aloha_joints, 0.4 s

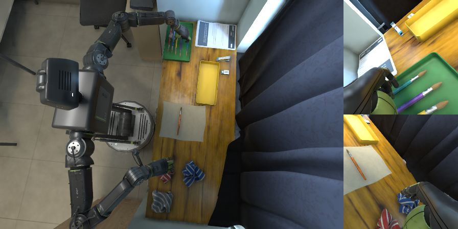R joints 92 80 -85 130 -104 64 -147, 410 -268 952, -1 0 -100, 94 34 -1, 96, tips 15 -12 123, 21 106 124, 4 106 125, -13 107 122, -28 104 102. L joints 34 74 -34 71 82 -57 -11, 476 575 809, -12 0 -99, -99 0 12, 49, tips 15 2 125, 16 -80 111, 6 -43 74, -10 -40 66, -21 -39 59. Torso joints 353. Base. Camera 467 -190 1922, -2 20 -98, 100 8 0
[0.591, 1.285, -0.588, 1.236, 1.438, -0.991, -0.197, 0.51, 0.015, 0.002, 0.125, 0.016, -0.080, 0.111, 0.006, -0.043, 0.074, -0.010, -0.040, 0.066, -0.021, -0.039, 0.059, 1.614, 1.396, -1.476, 2.261, -1.811, 1.121, -2.561, 1.00, 0.015, -0.012, 0.123, 0.021, 0.106, 0.124, 0.004, 0.106, 0.125, -0.013, 0.107, 0.122, -0.028, 0.104, 0.102, 0.353, 0.000, 0.000, 0.000]

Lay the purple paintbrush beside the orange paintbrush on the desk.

[0.591, 1.285, -0.589, 1.236, 1.438, -0.990, -0.196, 0.37, 0.015, -0.013, 0.112, 0.016, -0.080, 0.109, 0.006, -0.043, 0.074, -0.010, -0.040, 0.065, -0.021, -0.039, 0.059, 1.614, 1.396, -1.476, 2.262, -1.811, 1.121, -2.560, 1.00, 0.015, -0.012, 0.123, 0.021, 0.106, 0.124, 0.004, 0.106, 0.125, -0.013, 0.107, 0.122, -0.028, 0.104, 0.102, 0.353, 0.000, 0.000, 0.000]
